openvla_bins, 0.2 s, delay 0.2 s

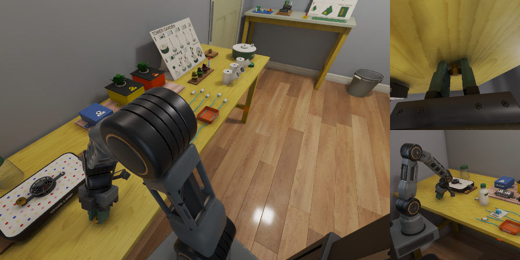R -296 264 547, -15 94 29, 95 21 -21, 22. Base. Camera 588, 0 -72 -69

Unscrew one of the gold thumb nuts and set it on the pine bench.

128 128 128 128 128 128 99 128 128 128
